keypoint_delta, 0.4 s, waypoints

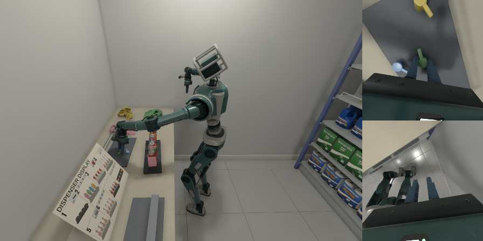R 81 602 1628, -1 100 0, 21 0 98, 22. L -424 859 1007, -12 98 -17, -81 0 59, 22. Base. Camera 883, 2 50 87, 100 -4 0

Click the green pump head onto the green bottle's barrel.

L508434499524504505491498497 B500500500
